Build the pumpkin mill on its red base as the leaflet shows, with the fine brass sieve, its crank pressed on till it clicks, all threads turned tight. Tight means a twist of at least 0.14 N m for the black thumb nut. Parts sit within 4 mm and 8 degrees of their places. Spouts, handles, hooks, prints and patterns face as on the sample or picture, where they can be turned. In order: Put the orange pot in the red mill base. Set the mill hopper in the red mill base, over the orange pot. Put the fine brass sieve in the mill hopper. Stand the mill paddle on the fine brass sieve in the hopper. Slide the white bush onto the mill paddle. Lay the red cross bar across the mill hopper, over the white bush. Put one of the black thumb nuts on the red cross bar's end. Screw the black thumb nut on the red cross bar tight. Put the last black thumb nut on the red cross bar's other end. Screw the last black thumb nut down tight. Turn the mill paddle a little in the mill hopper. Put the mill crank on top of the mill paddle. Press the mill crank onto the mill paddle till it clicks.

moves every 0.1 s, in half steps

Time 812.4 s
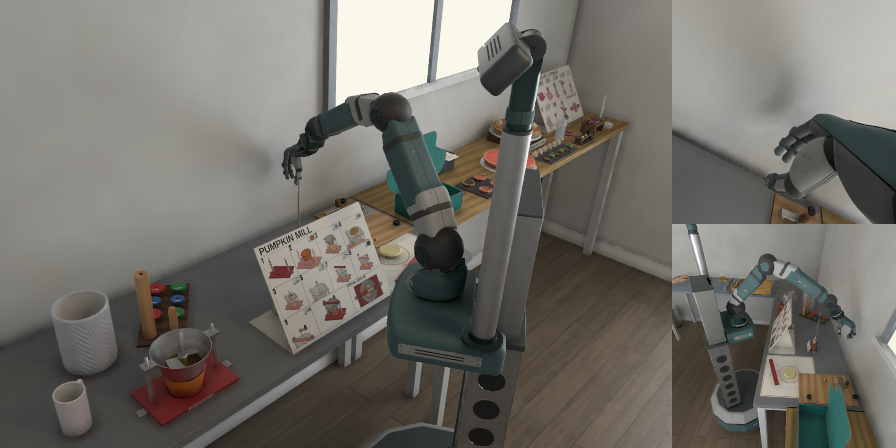C529 R476708702496600504449495586027t515526624i524568625m506568625e538622608

R595502566502518500500
R599506561500518500500
R597514556500518498500
R597528552500518498500
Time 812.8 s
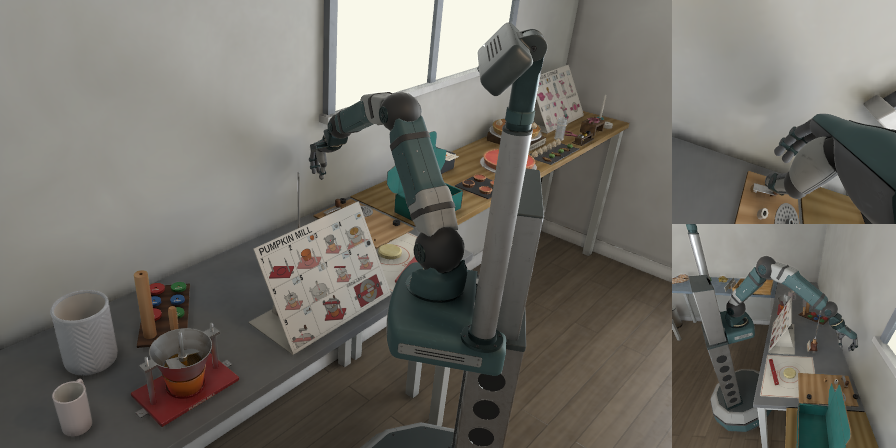C529 R496710715497600505461495592027t515526624i524568625m506568625e544624613

R592546546500516500500
R578568537500514500500
R557588524500510500500
R535598514
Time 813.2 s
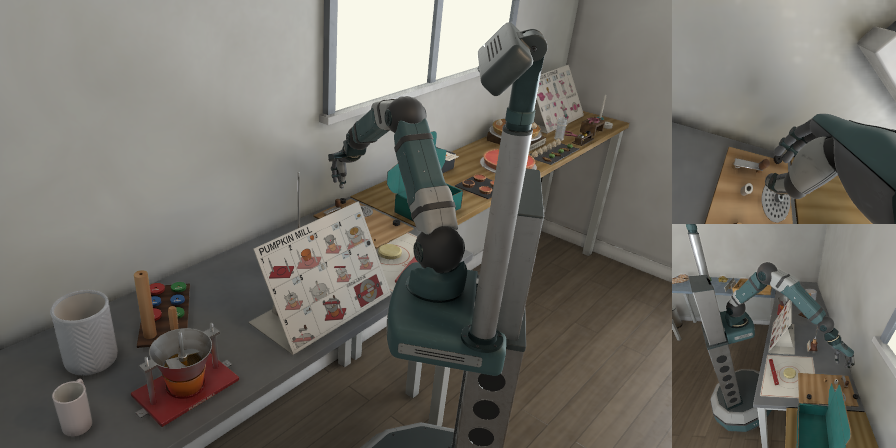C529 R512724723498600505471495595027t515526624i524568625m506568625e548629621

R517598505
R507582503502500500500
R502558502
R502532500
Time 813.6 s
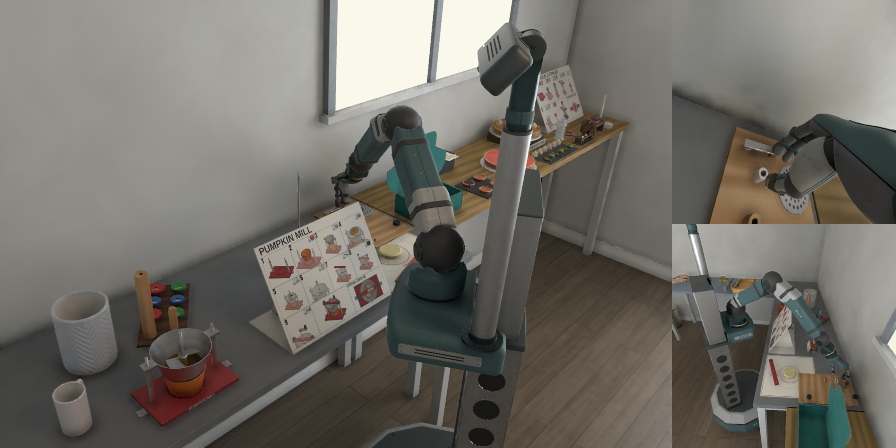C529 R514741724498600505471495596027t515526624i524568625m506568625e547637627

hold
R500502500
hold
hold
R500510498
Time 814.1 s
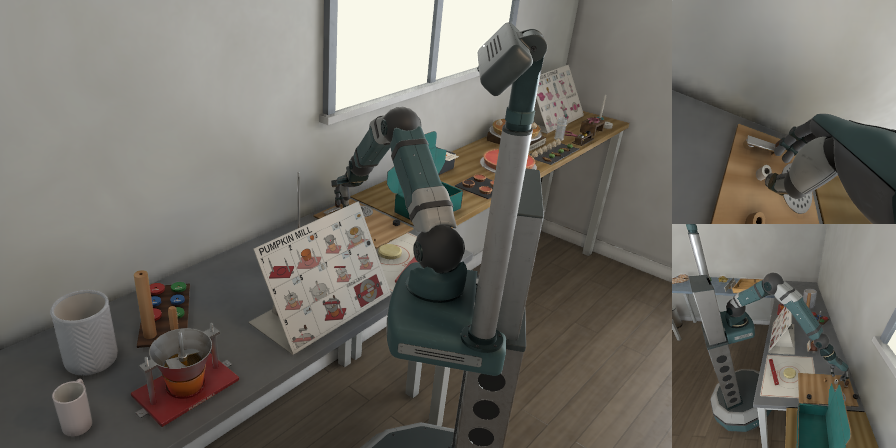C529 R514743724498600505471494596027t515526624i524568625m506568625e547638628

R500524498
R498534500
R498534500
R500530500
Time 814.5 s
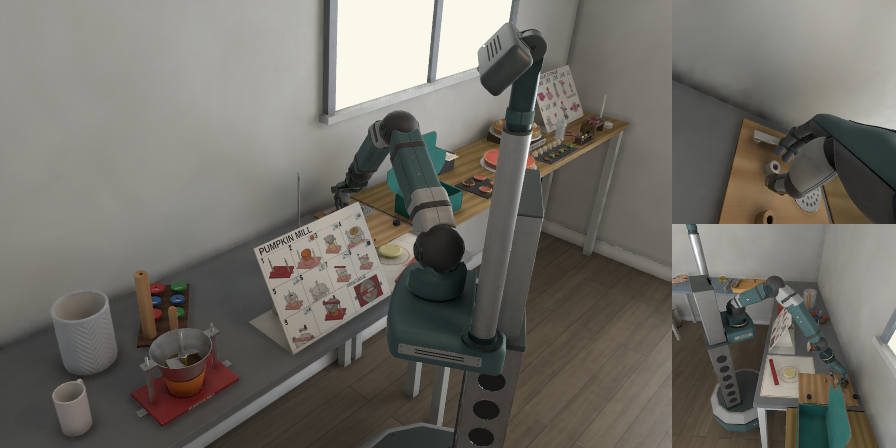C529 R514749723498600505471494596027t515526624i524568625m506568625e546641630

R500524500
R500512500
hold
hold
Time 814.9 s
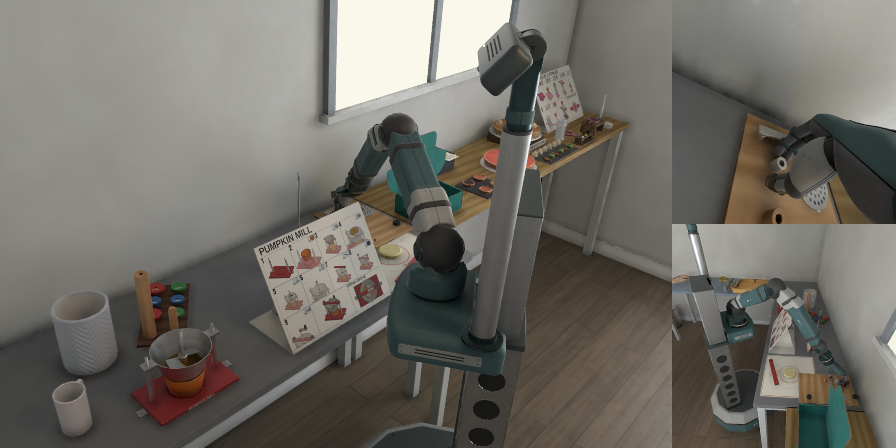C529 R514753723498600506471494596027t515526624i524568625m506568625e546643631

hold
Rt500502500i500497500m500497500
Rt500505500i500495500m500495500
Ri500495500m500495500
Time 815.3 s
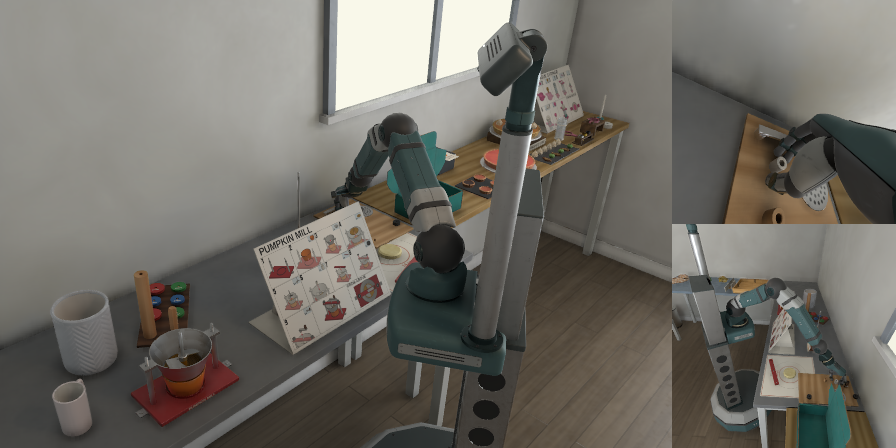C529 R514753723498600506471494596025t515527624i524566626m506567625e546643631

Rt500505500i500494500m500495500
Rt500504500i500494500m500495500
Rt500504500i500494500m500495500
Rt500502500i500494500m500494500
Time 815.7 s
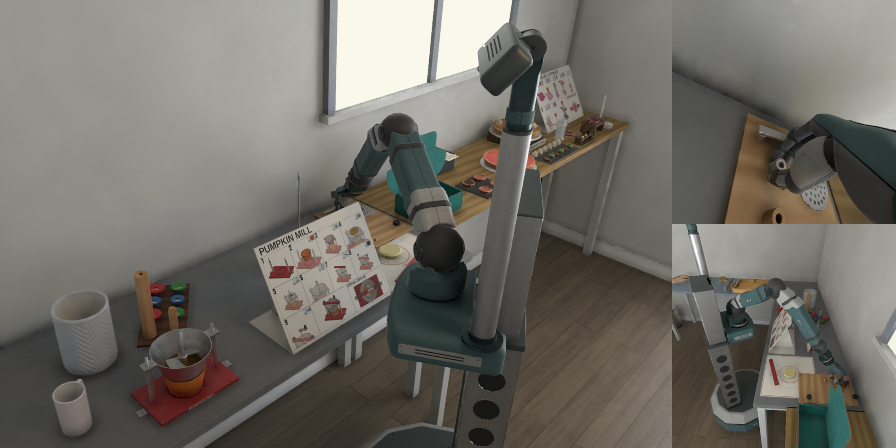C529 R514753723498600505471494596013t516532625i524559626m506560626e546643631

Ri500498499m500499499
Rt500507498i499498499m500498498
Rt501512496i499497498m500497497
Rt501512496m500496498
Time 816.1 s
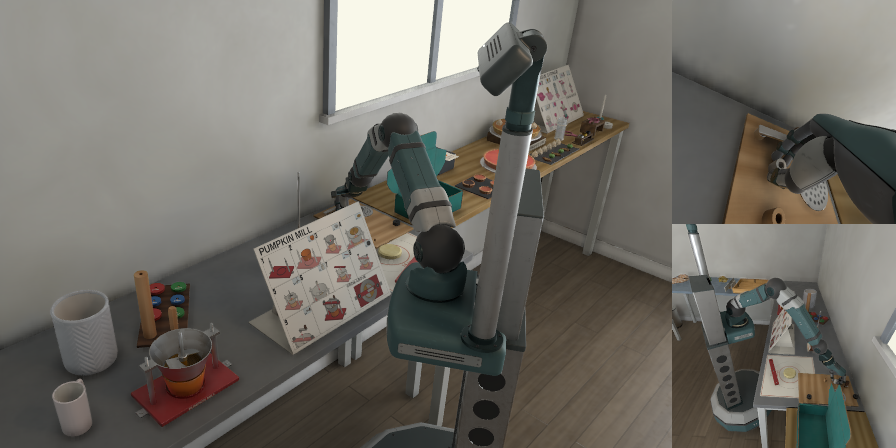C529 R514752723498600505471494596011t515532625i524558626m506560625e546643631

R500492500i499495498m500494498
R500478500
R500456500
R500436500
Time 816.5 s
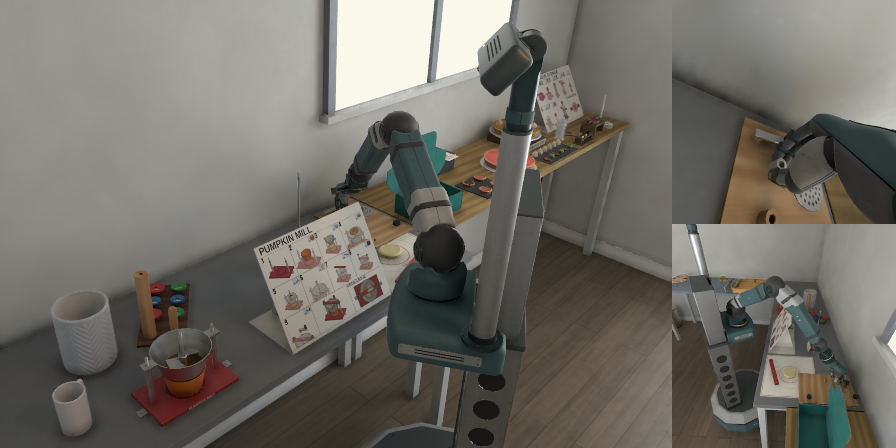C529 R514748723498600506471494596010t516533624i524557625m507560625e546640629

R500416500
R498400498
R487394494498498500500
R469398485498494500500
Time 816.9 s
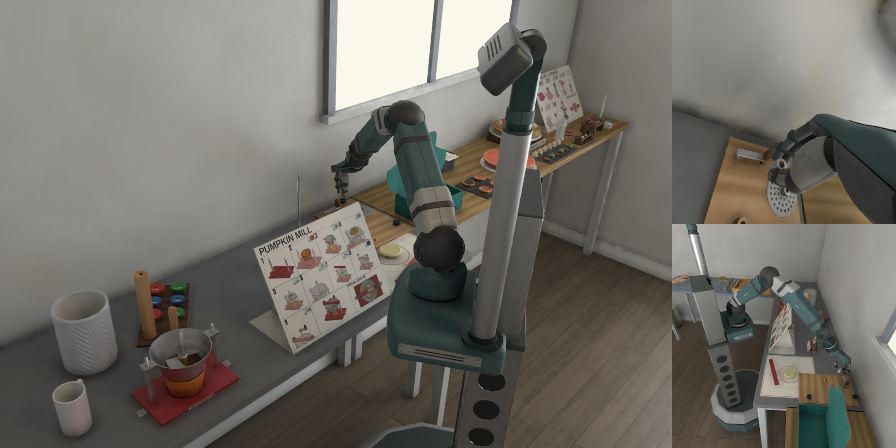C529 R513727723498600505471494595010t516533624i524557625m507560625e548630622

R445414475500490500500
R425432465500486500500
R413454457500484500500
R406472450500482500500
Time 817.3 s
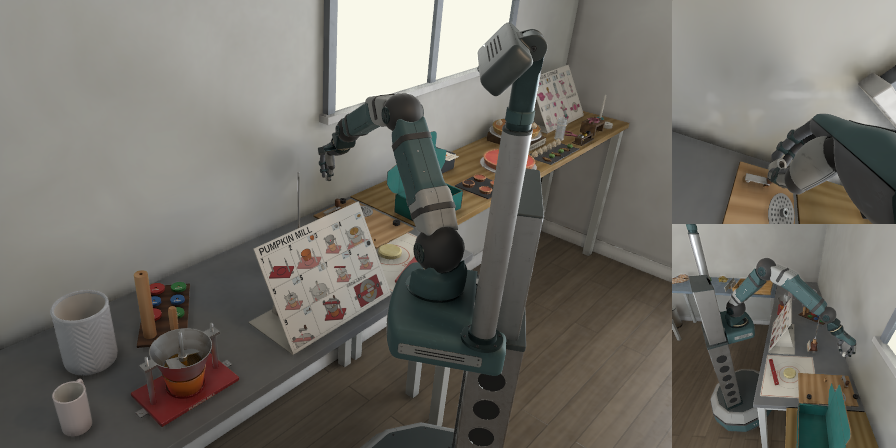C529 R498712716498600505462494592010t516533624i524557625m507560625e545624614

R403488444500480500500
R404494440500480500500
R405498436498482500500
R406498432498482500500
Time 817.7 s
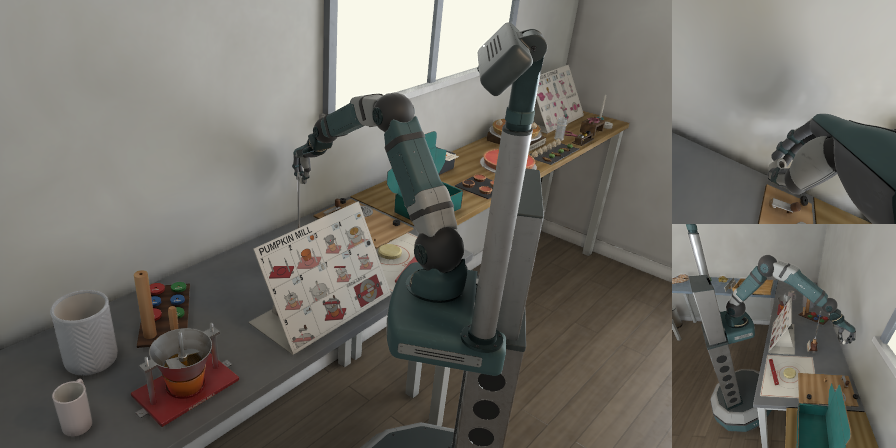C529 R481710705498600505450494587010t516533624i524557625m507560625e539623609

R410500427500480500500
R413500424500480500500
R415498422500480500500
R416496420500482502500
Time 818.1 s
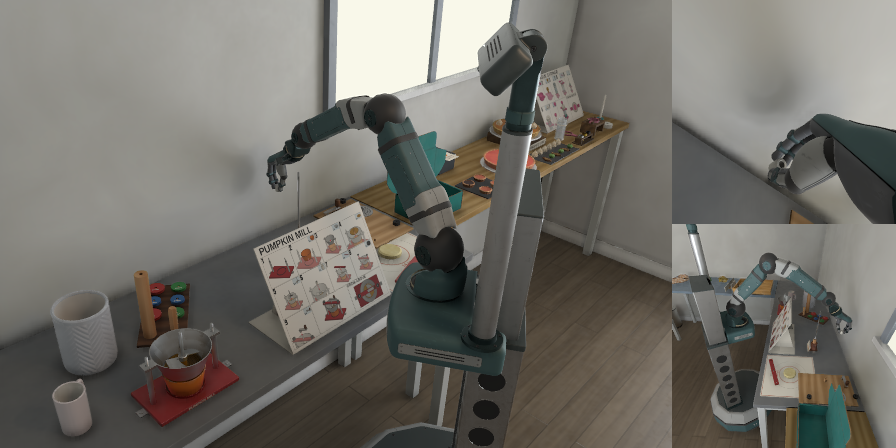C529 R460710688497600504437495577010t516533624i524557625m507560625e533622603

R420498415500482502500
R425500412498480500500
R429500409498480500500
R430498407500480500500
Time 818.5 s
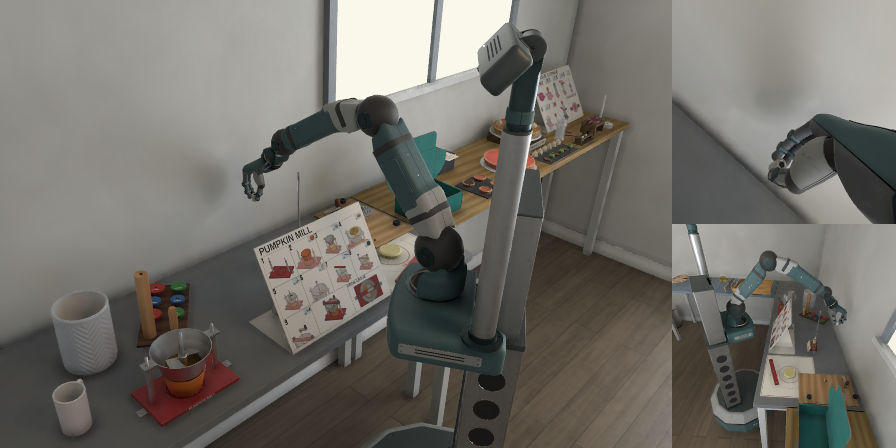C529 R444710670496600504426495567010t516533624i524557625m507560625e528621597

R434498404500480500500
R437498402500480500500
R441498401498480500500
R445498398498480500500
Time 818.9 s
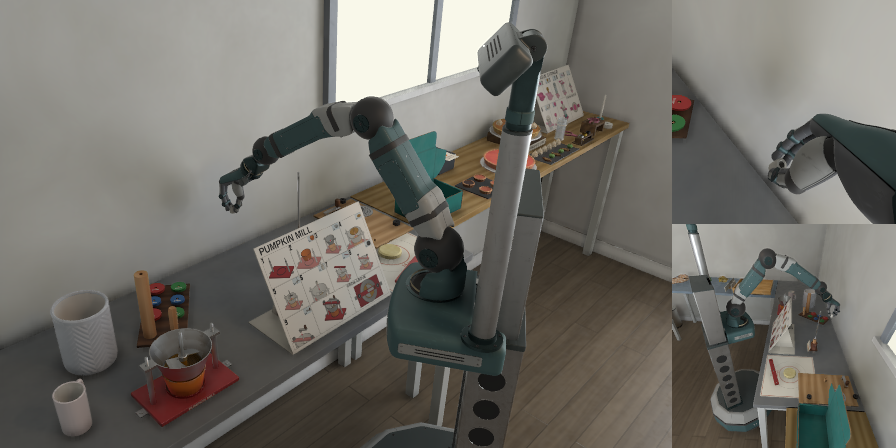C529 R431709649496600503417495555010t516533624i524557625m507560625e525620590

R451500395500480500500
R454498394500480500500
R458498392498480500500
R460498391498480500500
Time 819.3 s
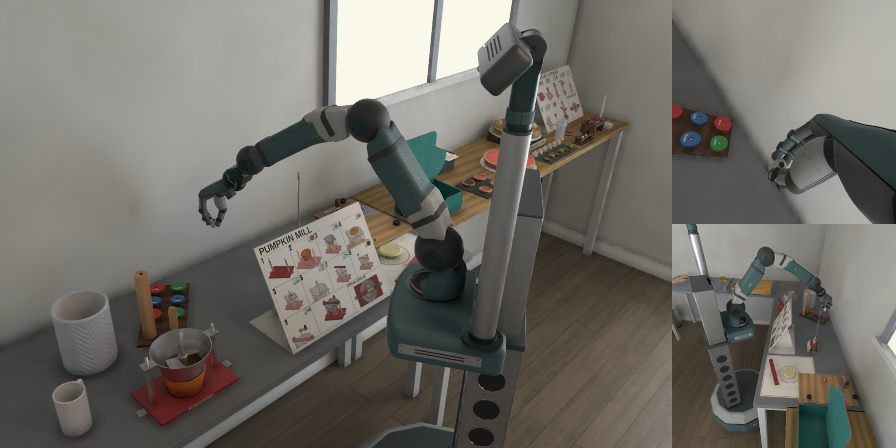C529 R422709630496600503410495544010t516533624i524557625m507560625e522619583

R466498390500480502500
R470498388500480502500
R475500387498480500500
R477500386498480498500
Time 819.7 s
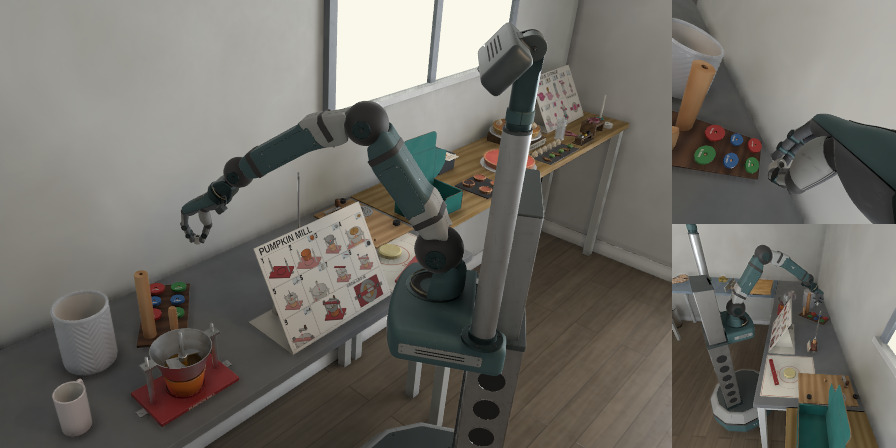C529 R415709607495600502405494530010t516533624i524557625m507560625e521617576

R483498385498480500500
R487498384500480500500
R493498383500480500500
R495500385500480500500
